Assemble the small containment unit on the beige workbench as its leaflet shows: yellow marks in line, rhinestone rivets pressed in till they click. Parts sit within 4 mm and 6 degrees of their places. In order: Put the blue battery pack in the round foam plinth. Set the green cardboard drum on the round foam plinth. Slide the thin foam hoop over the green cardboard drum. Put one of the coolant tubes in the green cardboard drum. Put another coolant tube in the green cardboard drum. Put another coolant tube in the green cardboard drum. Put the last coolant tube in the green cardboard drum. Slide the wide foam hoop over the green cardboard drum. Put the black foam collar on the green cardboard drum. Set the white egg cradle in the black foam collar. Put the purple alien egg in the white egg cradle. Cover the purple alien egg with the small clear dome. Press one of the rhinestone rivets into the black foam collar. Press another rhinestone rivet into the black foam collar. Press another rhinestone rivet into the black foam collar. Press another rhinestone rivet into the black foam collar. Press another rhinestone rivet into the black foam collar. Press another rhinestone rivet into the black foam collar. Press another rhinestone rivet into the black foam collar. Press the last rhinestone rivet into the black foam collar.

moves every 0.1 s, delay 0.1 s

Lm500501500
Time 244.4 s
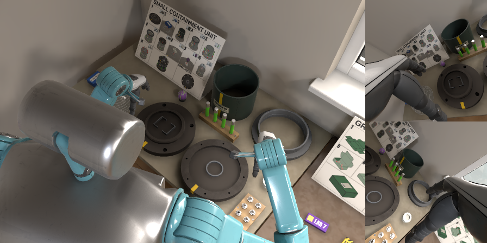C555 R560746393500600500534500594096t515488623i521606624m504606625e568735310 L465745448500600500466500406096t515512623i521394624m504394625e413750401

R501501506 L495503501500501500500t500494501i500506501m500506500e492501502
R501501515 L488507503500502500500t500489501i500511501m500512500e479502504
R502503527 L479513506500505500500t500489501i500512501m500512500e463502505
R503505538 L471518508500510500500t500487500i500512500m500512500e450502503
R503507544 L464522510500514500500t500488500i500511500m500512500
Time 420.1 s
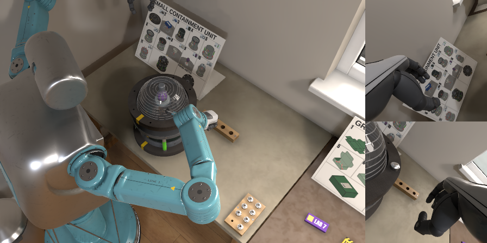C555 R524779432499600501579500561014t517526607i517567608m506543574e512723342 L461735552500600499406500467049t516485624i521421625m504421625e371711540

R520521455499517500500
R520524455500518500500
R521525457500518499500
R521525456499517499500
R520524456499517500500
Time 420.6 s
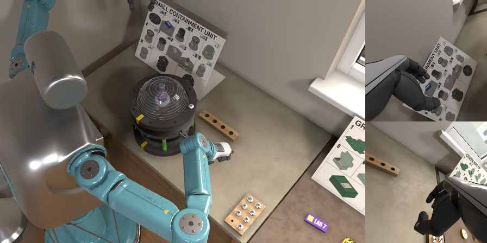C555 R534791409499600501594500534014t517526607i517567608m506543574e504731326 L461734552500600500406500467049t516485624i521421625m504421625e371711540

R520525457500517500500
R520526457500518499500
R520526457499518499500
R520526457499517500500
R520527458500517500500
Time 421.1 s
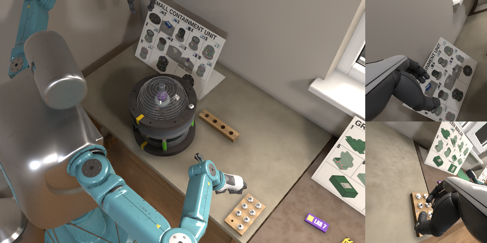C555 R544803388500600501600500506014t517527607i517567608m506543574e497734318 L461734552500600500406500467049t516485624i521421625m504421625e371711540

R519527460500516500500
R517526463499515499500
R513523473499510499500
R508519483
R504512492500501500500
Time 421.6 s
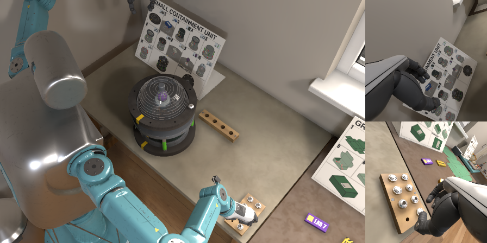C555 R553818367500600500598500479014t517527607i517567608m506543574e495736316 L461734552500600500406500467049t516485624i521421625m504421625e371711540

hold
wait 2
R500500500
R500501500
R499506500
R499511500500499500500
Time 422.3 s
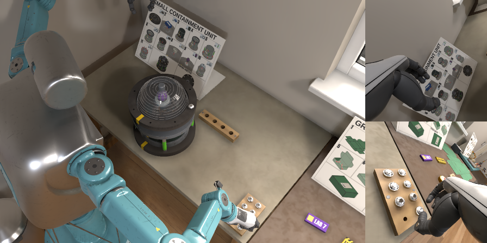C555 R553820366500600500598500478014t517527607i517567608m506543574e495736316 L461734552500600500406500467049t516485624i521421625m504421625e371711540

R500514500
R500513499
R499509500
R500503500
hold
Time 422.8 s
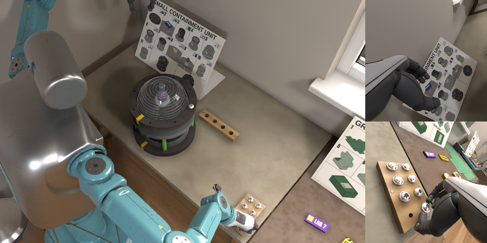C555 R553826366500600500598500479014t517527607i517567608m506543574e497738318 L461734552500600500406500467049t516485624i521421625m504421625e371711540

Rt500502500i500498500
Rt501505500i501495500
hold
Ri501495500
Rt500498500i500499500
Rt500500499i500498499m500500499
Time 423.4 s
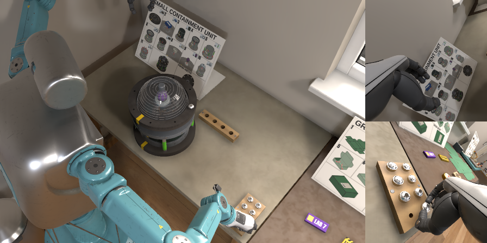C555 R553826366500600500598500479009t518529607i518563608m506543574e497738318 L461734552500600500406500467049t516485624i521421625m504421625e371711540

Rt500502498i500497498m500500497
Rt500504498i500496498
R500499500m500500497
R500493500m500500497
R501485501m500500497
R503482507m500500497
